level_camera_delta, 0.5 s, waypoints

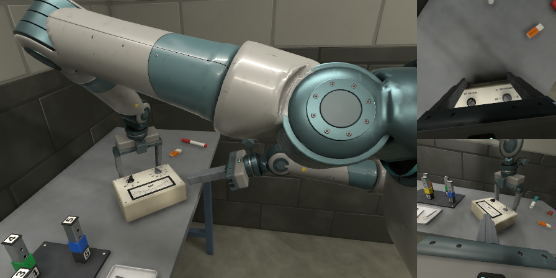R -65 451 642, -94 31 14, 15 0 99, 0. L -259 503 777, -14 96 24, 86 0 50, 120. Camera 567, -2 45 89, 100 4 0

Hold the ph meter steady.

R500500500500500500500 L525505455499501499501
